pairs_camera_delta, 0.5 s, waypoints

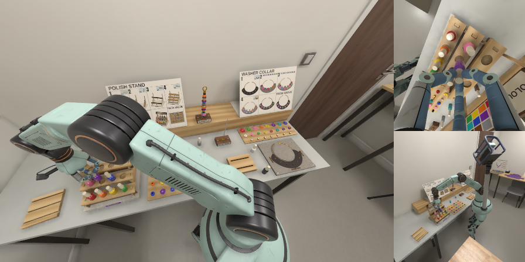R -468 186 578, 0 65 76, -25 -73 63, 12, tips 0 -14 145, 12 7 145, -12 7 145. Base. Head -43 49. Camera 1557, 0 -66 -75

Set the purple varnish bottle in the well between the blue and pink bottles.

position x=+0 y=+11 z=+13 rotation rx=+0.0 ry=-0.4 rz=+0.3 grip=-12 thumb thumb_x=+0 thumb_y=+6 thumb_z=-3 index index_x=-8 index_y=-5 index_z=-5 middle middle_x=+8 middle_y=-4 middle_z=-4 | base forward=+0 left=+0 turn_left=+0.0 | head pan=+0.1 tilt=+0.0
